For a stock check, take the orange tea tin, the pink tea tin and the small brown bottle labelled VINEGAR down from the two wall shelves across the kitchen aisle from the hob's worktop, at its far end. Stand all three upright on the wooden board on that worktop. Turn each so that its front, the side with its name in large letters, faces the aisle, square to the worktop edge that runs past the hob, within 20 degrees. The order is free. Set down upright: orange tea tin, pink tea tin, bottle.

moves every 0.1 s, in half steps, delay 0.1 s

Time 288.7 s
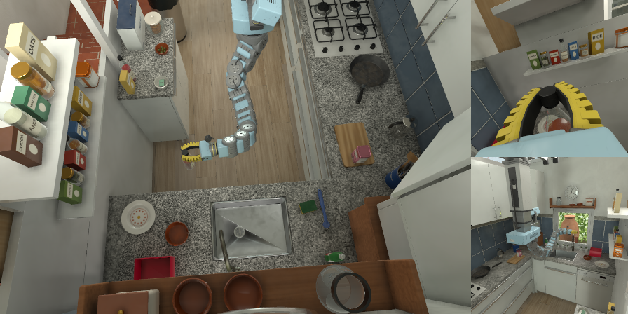C570 R427817366401500483483500599020e499847425

R612548442500484500500e557512503
R611546446500484500500e559514503
R614548446501480498500e558514504
R614550448501478498500e555514505
R614548453500478500500e550512508
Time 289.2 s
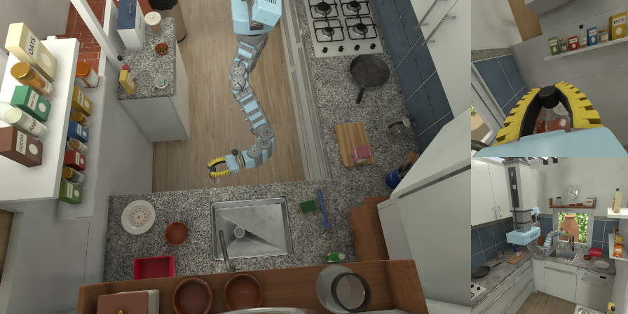C570 R458831351405500467467500595020e516851425

R617548452500476500500
R618548454501474498500
R619546456501474498500
R618546458500472500500e544512511
R619546459500468500500
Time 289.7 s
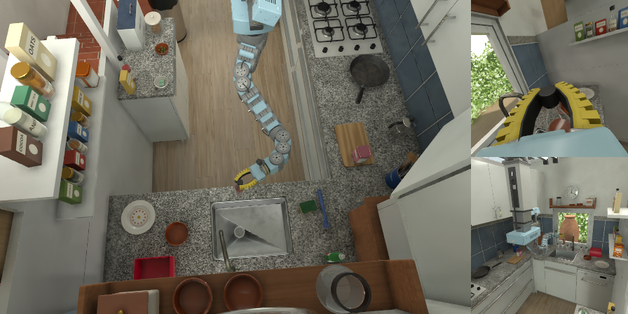C570 R491845338415500447447500585020e530856427

R621544460503464500500
R625542461503462500500
R624540463500460500500e529520518
R626538464500456500500e519520521
R622536469502454501500e515522518
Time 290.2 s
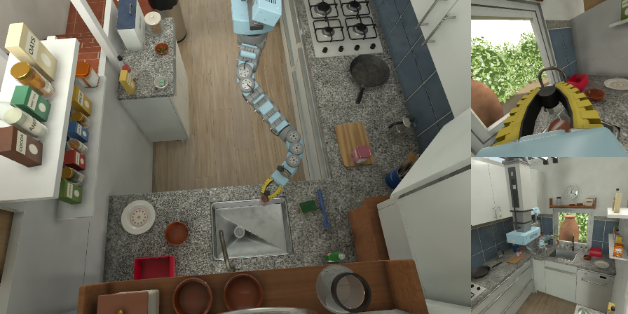C570 R525857328438500422422501562020e541861430

R620532472502452501500e506520516
R613530474502452501500e502524514
R604526480500452503500e494524513
R601524485500452503500
R593524490502452501500
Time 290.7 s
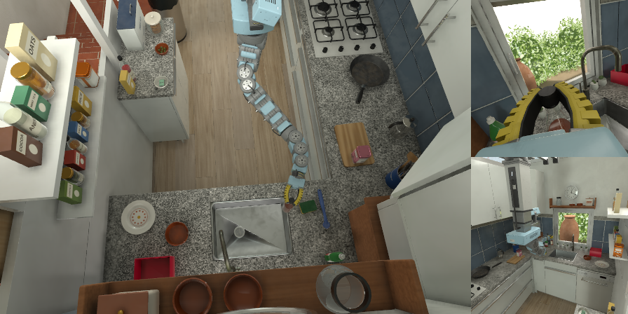C570 R556866321476500403403500524020e544866434

R591520496500452500500
R583520500499452502500
R578520504499452502500
R572520509499452502500
R568520514499452502500
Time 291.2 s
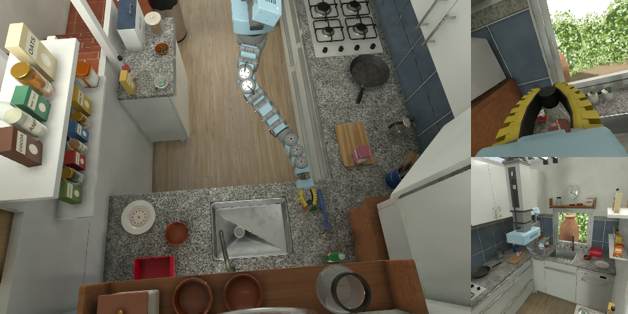C570 R580872320520500402402501480019e541872434

R563518518499454502500
R557516523499454502500
R550516533499454502500
R544518541499454502500
R543518547499452502500
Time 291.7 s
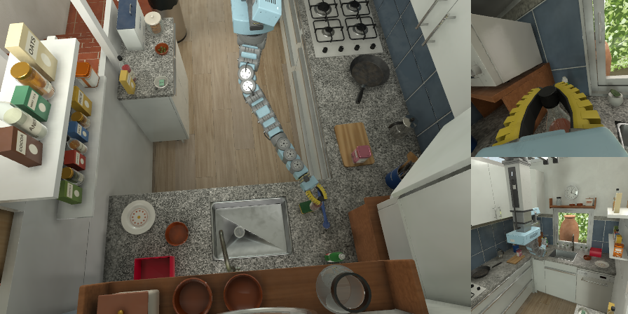C570 R597878328558500419419501442019e535878432

R537518555499452502500
R533518565497452500500
R531520573497452500500
R529518581497454500500
R528518593497454500500
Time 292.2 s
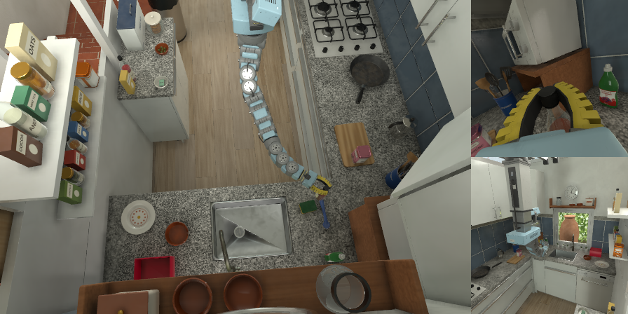C570 R608885345587500451451501413019e529882429

R527520607497452500500e488524506
R523516597497460500500e494522508
R513506555498478499500
R502500514498492499500
hold
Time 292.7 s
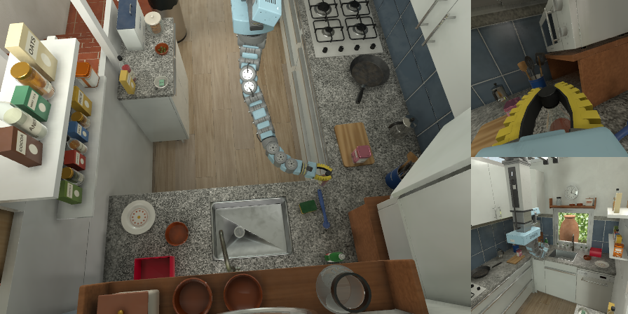C570 R614889367598500480480501402019e527888432

hold
hold
R500496497
R500494497
hold
hold
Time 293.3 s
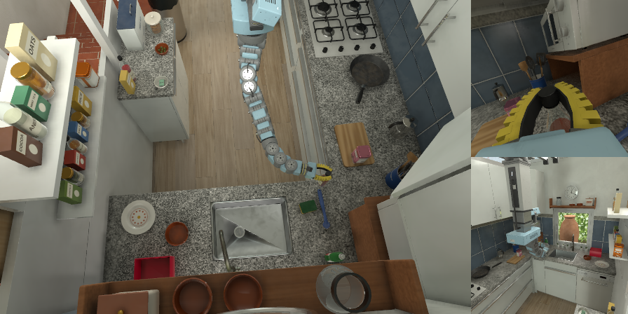C570 R614889366598500480480500402019e526887431

hold
R518506554500484500500
R538514610500470500500
R552516632501470498500
R556510625498474499500
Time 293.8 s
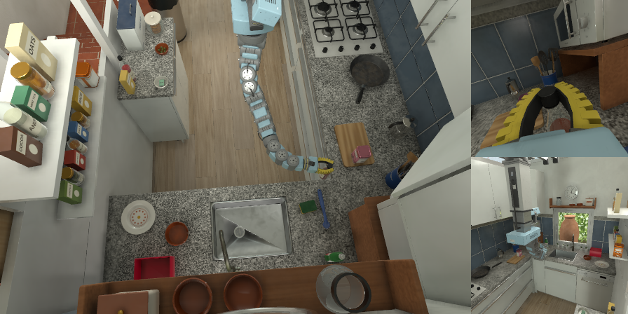C570 R619891381600501493493501400019e529890436

R567506620498480499500
R575504616498486499500
R583500612500492497500
R587502605501496498500
R593506597e569520580
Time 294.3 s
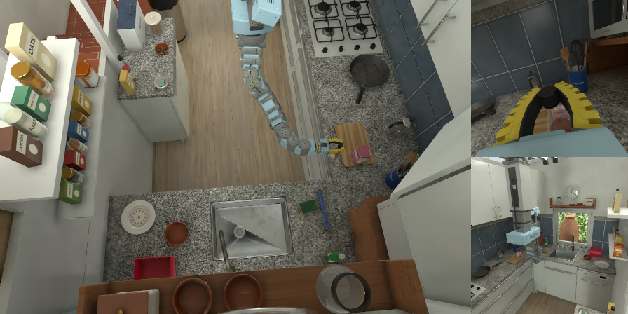C570 R638892413600500506506500400019e545900457

R599510592
R602512577500504500500
R603520565500506500500
R594524547
R579528531502504501500
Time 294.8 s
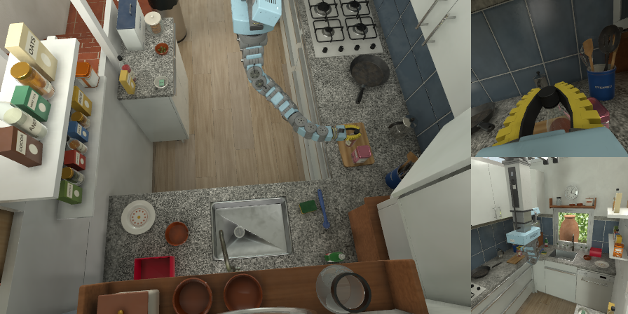C570 R666897435600499505505500400019e563902474

R554522514
R535514505
R516510499
hold
hold
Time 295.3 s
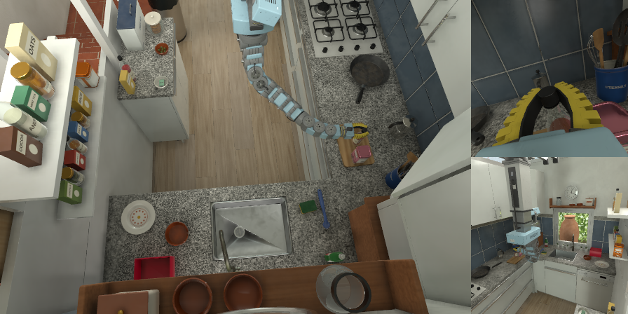C570 R677902438600500504504500400019e569899473

hold
hold
hold
R503510500
R503522500
R503528500
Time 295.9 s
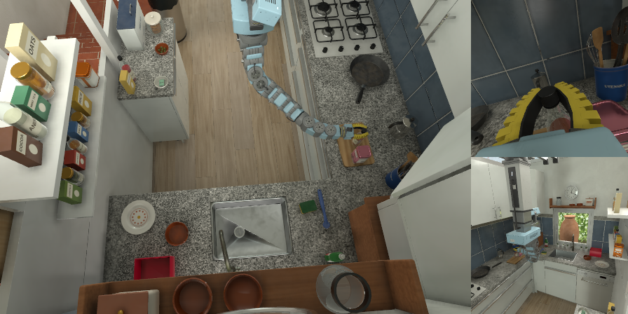C570 R677903438600500504504500400019e569899473

R503526500
R501520498
R500516497
R501510498
hold
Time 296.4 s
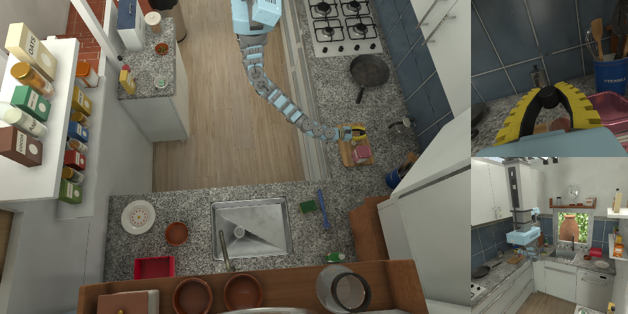C570 R677909438600500504504500400019e568901470

R499502502
hold
hold
R500504500500500500530
hold
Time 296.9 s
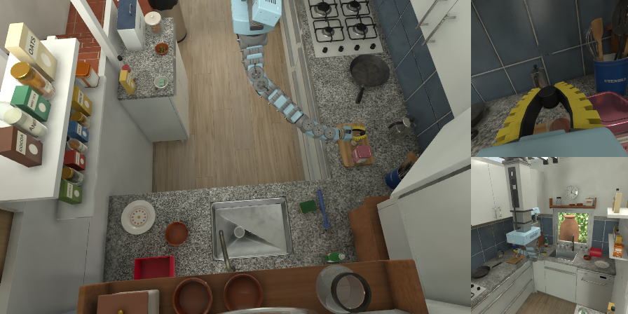C570 R678909438600500504504500400018e568901470

hold
hold
hold
hold
hold
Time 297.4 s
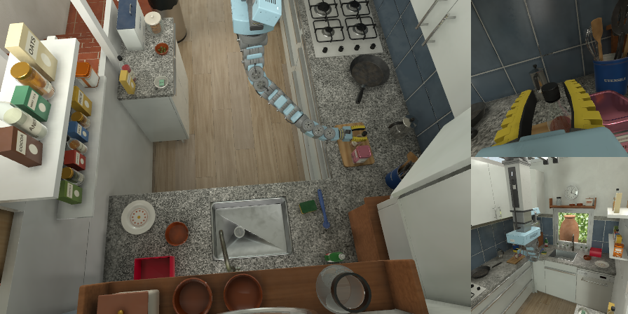C570 R678910438600500504504500400053e568901470

hold
R500500503
hold
hold
hold
R490500500
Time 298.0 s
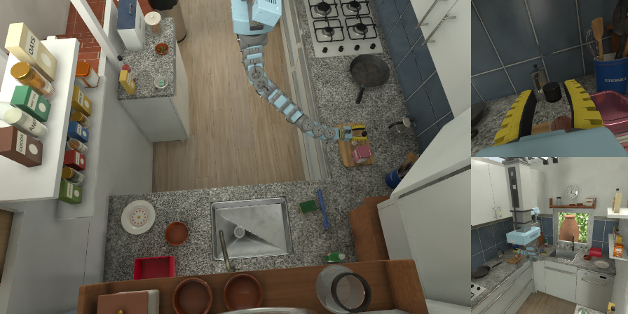C570 R678910438600500504504500400053e568902470

R476500500
R457498499
R443490494
R433482497498504499500
R430472492495508497500
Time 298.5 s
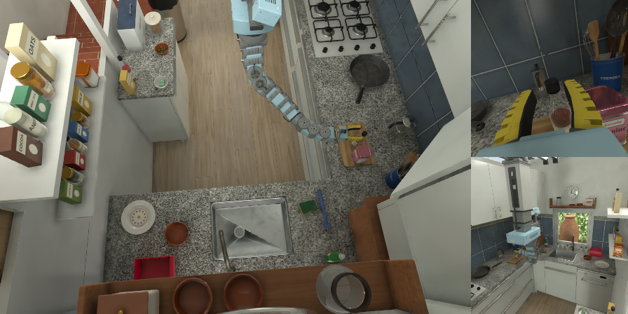C570 R669909438600500503503500400053e564906477

R427470493492512497500
R420474488489520495500
R414482486483530493533
R413488485479538492500
R413490485477540494500e471526587
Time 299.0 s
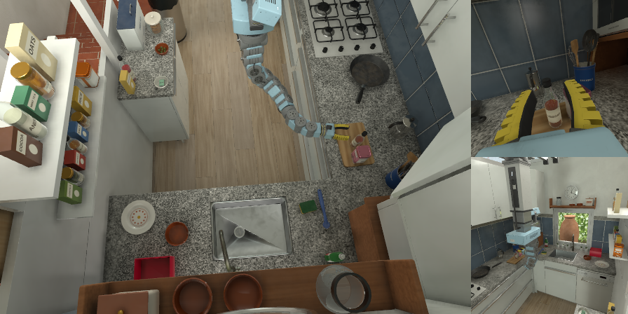C570 R647902435599498487487491401055e558911495

R414492483478542497500e469524579
R414492483478542497500
R412492482477542498500
R411492484479542502500
R408488484479544502500
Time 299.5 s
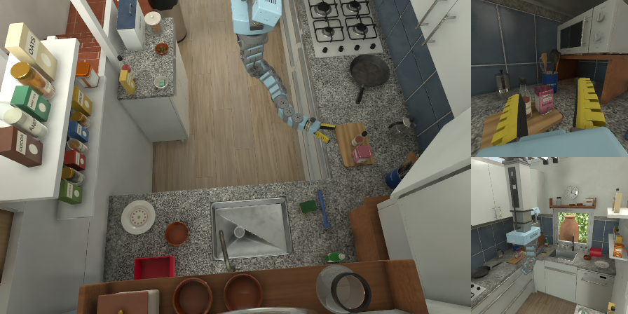C570 R623901431587490453452472417086e550916516

R404488487480544503500e458518556
R400488486482544505500
R395484485482546505500
R392482487484546506500
R384476487485546507500
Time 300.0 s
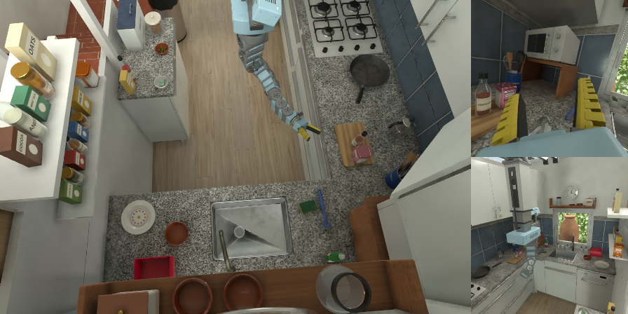C570 R596898427564483425426457448086e540920530

R375474490487548505500
R371474492486546502500
R368472493486546500500
R365470493486546500500
R362474498484544498500
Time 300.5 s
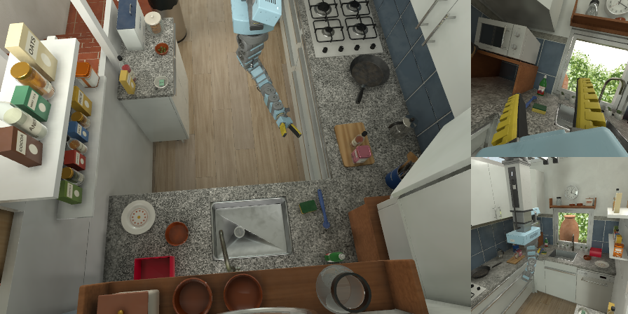C570 R561891425530475408415449486086e527922538

R359474499482544495500
R361476500479542492500
R362476501477540491500
R359476506478540489500
R361476507478540489500
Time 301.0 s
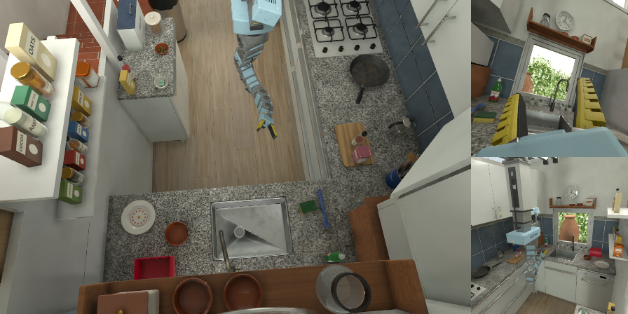C570 R524885426494458409415454527086e507927536

R361476510478538489500
R360474512478536489500
R359472516479536488500
R361470517480536486500
R364468519483536486500
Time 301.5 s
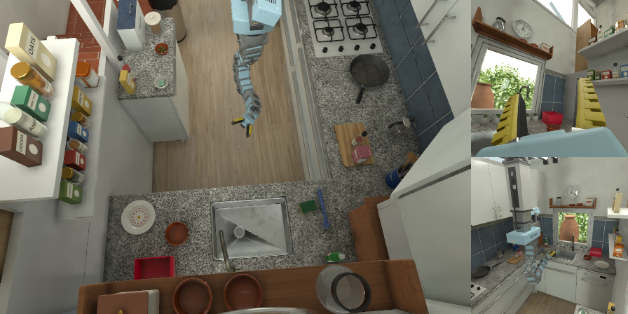C570 R486877429463444426426469560086e496928531

R364464519484536484500
R365460522485534482500
R367460526487532481500
R369458530487532481500
R370454528488530482500e506484429
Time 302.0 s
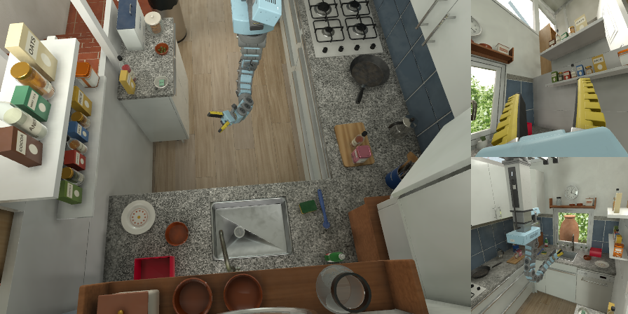C570 R450867436436442450445489583086e496926521

R369454530489528480500e503480419
R372452532489528480500e501472408
R375450535491526481500
R376448537493524483500
R380448538495520482500e483440395
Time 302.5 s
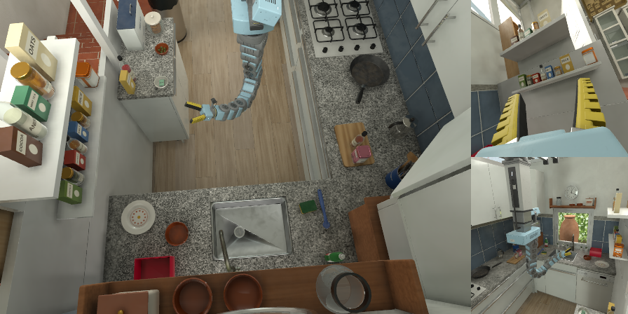C570 R415854444417450475468505595086e496920498

R387448536497518483500e474428398
R391448536500516483500e461420409
R394446536500514483500e430430436
R391442541503512482500e389444466
R386444540505512479500
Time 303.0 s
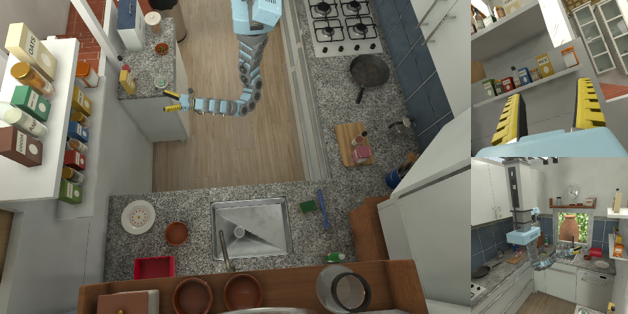C570 R385840455408463491486511598086e485902474

R385438539506510477500
R384438540507508476500
R382440539510506475500
R383442538510504475500
R383446535510502475500
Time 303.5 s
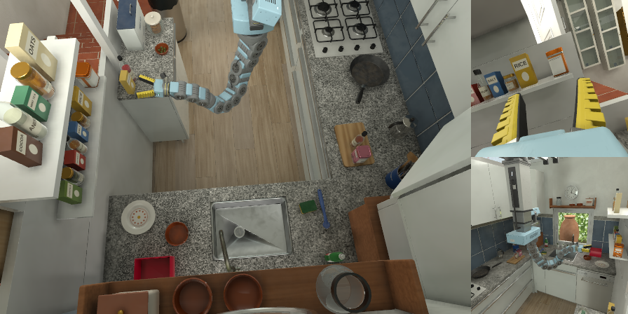C570 R353824466402482499497507600086e448883472

R384450533508500479500e381406531
R392462525507500483500e395422534
R410476517506498487500
R434486507
R453492501502498497500
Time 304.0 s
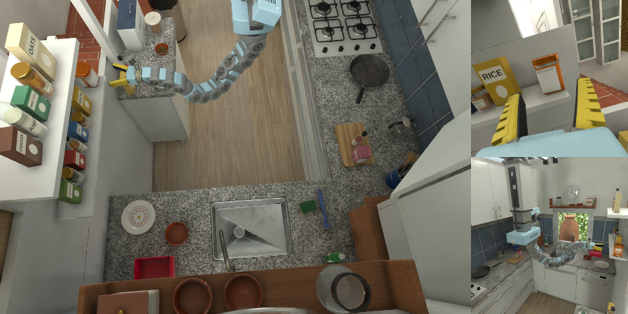C570 R324813474400499500500501600086e420862480

R475498497
R491500499
hold
hold
hold
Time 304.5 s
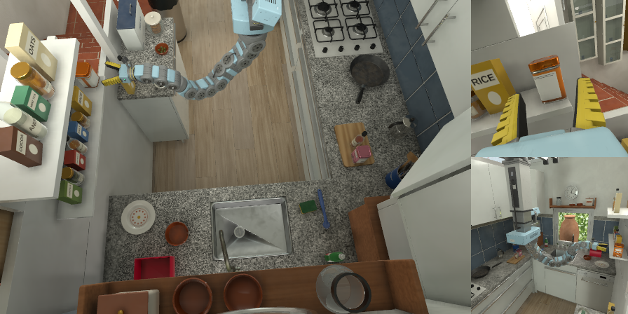C570 R317812475400500499499500600086e415859482

hold
R500500497
hold
R500500497
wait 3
R487500501
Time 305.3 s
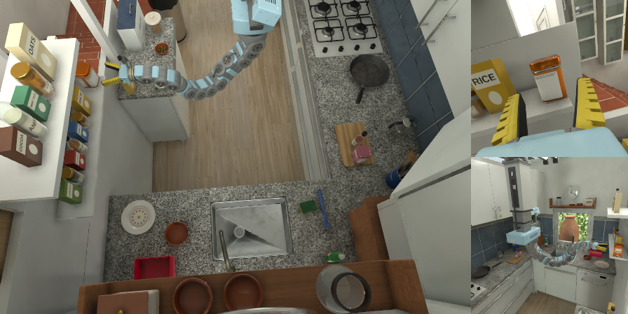C570 R317812474400500499499500600086e415859481

R472500502
R455498505
R446496504
R441496500
R447500499
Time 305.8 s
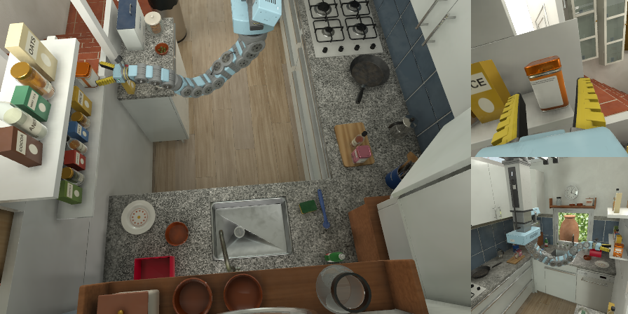C570 R308812475400500500500500600086e409855484

R458500500
R470496501
R473500500
R477502501
R487498501
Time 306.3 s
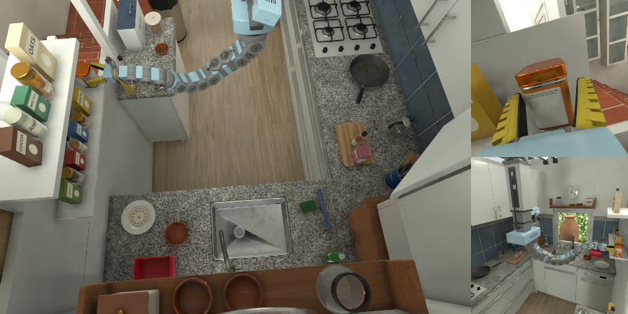C570 R297812475400500500500499600086e402850487

hold
hold
R500500500500500500460
R500500500500500500460
R500498500500500500460
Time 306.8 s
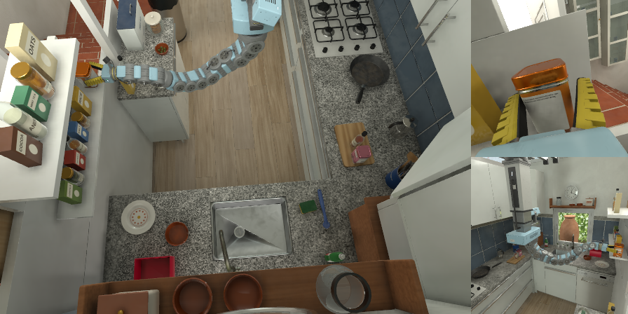C570 R295812475400500499499500600082e401850488

R500498500500500500460
R500498500500500500490
R500498500499500502490
R500498500499500502490
R500498500500500500500
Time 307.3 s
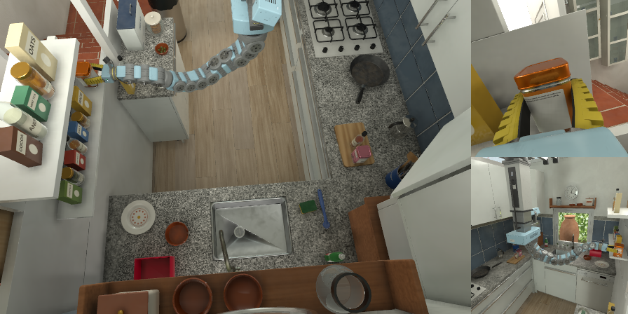C570 R295812475400500499499500600070e401850488

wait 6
R500498500
hold
hold
R502486501
R507472500
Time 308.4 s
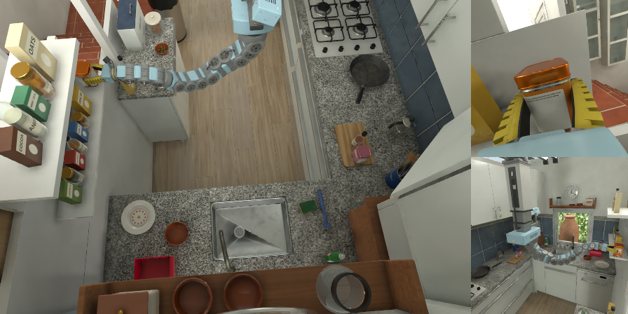C570 R295812475400500499499500600070e401850488

R527464500
R550466501
R578478501
R595490501
R604504498
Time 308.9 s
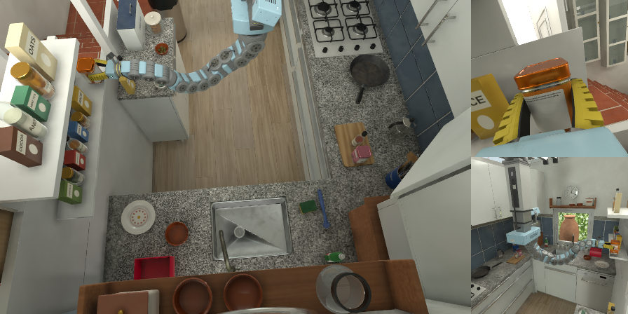C570 R306804475400500499499500600070e406848485

R605508493
R602520484e584536447
R600530475
R595542466
R590548463
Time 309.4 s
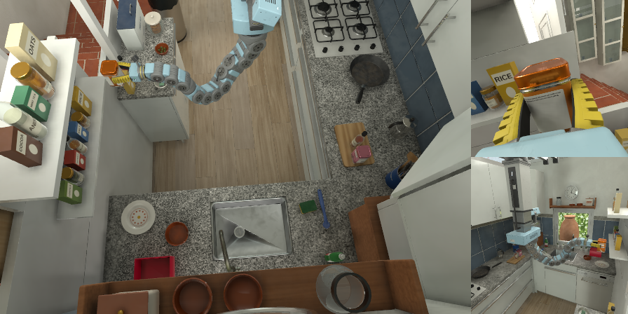C570 R335808472400500499499500600070e428858472

R585552459
R581560454
R577564454e584560478
R568568455e580562488
R555560460e567552491
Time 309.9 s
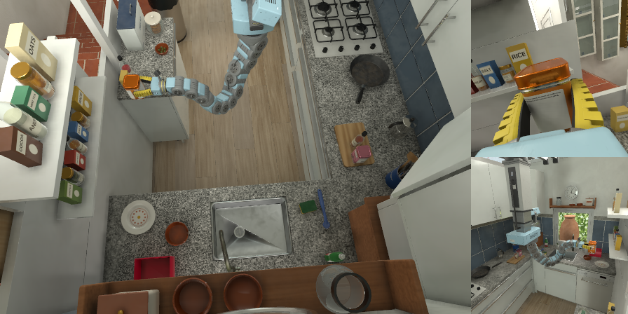C570 R358823461400500499499500600070e452873462

R544554465e558542494
R534540473e543532498
R525532478
R512518489
hold
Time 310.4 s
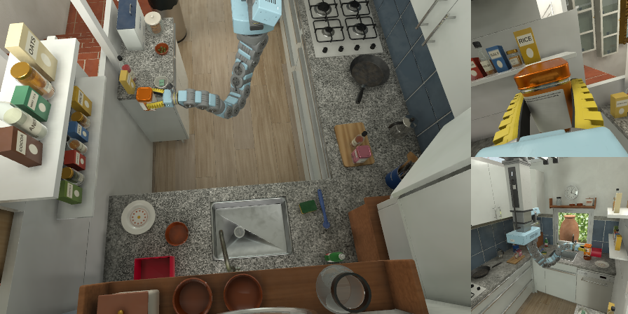C570 R369836452400500500500500600070e465883461

R498498499
hold
hold
hold
B500500502
B499500509
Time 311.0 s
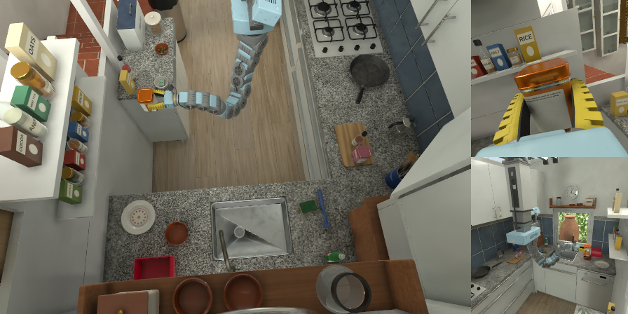C570 R370837452400500499499500600070e466884461

B498500518
B497500527
B496500536
B495500545
B494500553
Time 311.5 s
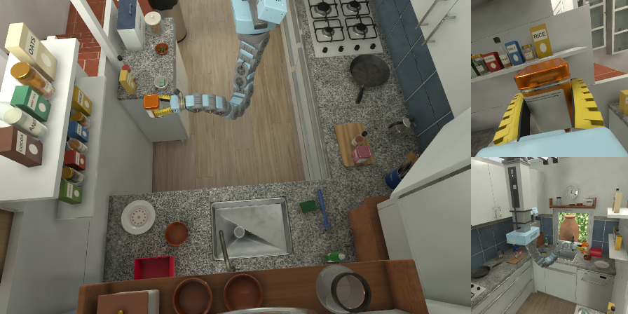C570 R381837441401500490490500599070e474884460

B494501559
B493501565
B492501570
B491502574
B491503578
